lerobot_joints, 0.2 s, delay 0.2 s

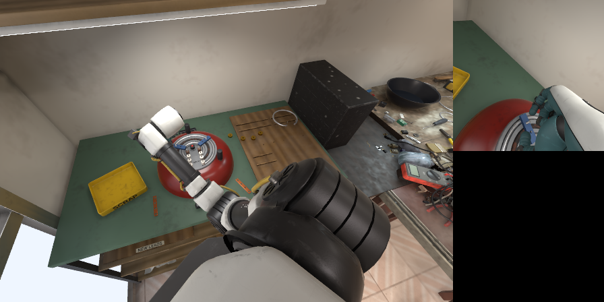R joints 20 5 100 -9 -86 23, 525 -298 173, 1 2 -100, 91 -42 0, 17, tips 17 24 106, 17 69 108, 6 43 74, -10 40 66, -21 39 60. Torso joints 455. Base. Head -51 51. Camera 39 -63 732, 40 -49 -78, -78 -63 0
{"j1.pos": 20.0, "j2.pos": 5.1, "j3.pos": 100.4, "j4.pos": -9.0, "j5.pos": -85.7, "j6.pos": 22.9, "grip.pos": 17, "thumb_x.pos": 17.2, "thumb_y.pos": 24.4, "thumb_z.pos": 106.1, "index_x.pos": 17.3, "index_y.pos": 68.8, "index_z.pos": 107.8, "middle_x.pos": 6.2, "middle_y.pos": 43.3, "middle_z.pos": 73.8, "ring_x.pos": -9.8, "ring_y.pos": 40.3, "ring_z.pos": 65.7, "little_x.pos": -21.4, "little_y.pos": 39.1, "little_z.pos": 59.8, "t1.pos": 455.0, "forward.pos": 0.0, "left.pos": 0.0, "turn_left.pos": 0.0, "pan.pos": -51.0, "tilt.pos": 50.9}

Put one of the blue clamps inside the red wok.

{"j1.pos": 24.6, "j2.pos": 5.5, "j3.pos": 90.5, "j4.pos": -18.6, "j5.pos": -86.7, "j6.pos": 39.2, "grip.pos": 18, "thumb_x.pos": 17.1, "thumb_y.pos": 24.3, "thumb_z.pos": 106.1, "index_x.pos": 17.2, "index_y.pos": 68.4, "index_z.pos": 107.7, "middle_x.pos": 6.2, "middle_y.pos": 43.7, "middle_z.pos": 73.4, "ring_x.pos": -9.8, "ring_y.pos": 40.3, "ring_z.pos": 65.6, "little_x.pos": -21.0, "little_y.pos": 39.1, "little_z.pos": 59.3, "t1.pos": 455.0, "forward.pos": -0.1, "left.pos": 0.0, "turn_left.pos": 0.0, "pan.pos": -51.0, "tilt.pos": 50.9}
